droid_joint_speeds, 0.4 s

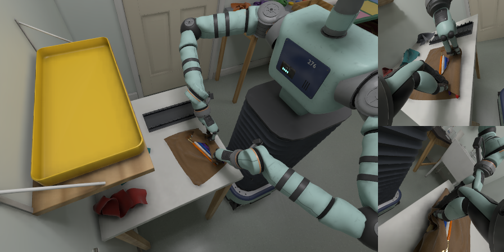R joints 77 48 -88 105 110 -44 -28, 394 -29 33, -1 0 -100, -19 98 0, 0, tips 12 33 104, 18 43 105, 3 41 104. L joints 52 58 -66 119 68 -50 48, 401 83 32, -18 -18 -97, -71 70 0, 0, tips 12 -35 104, 18 -42 106, 3 -41 105. Torso joints 228. Base. Camera 676 337 709, -26 -53 -80, -91 40 3

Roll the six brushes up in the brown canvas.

[0.00, 0.00, 0.00, 0.00, 0.00, 0.00, 0.00, 1.00, 0.000, 0.000, 0.000, 0.000, 0.000, 0.000, 0.000, 0.000, 0.000, -0.04, -0.07, -0.02, -0.06, -0.08, 0.01, 0.00, 1.00, 0.000, 0.000, 0.000, 0.000, 0.000, 0.000, 0.000, 0.000, 0.000, 0.000, 0.000, 0.000, 0.000]
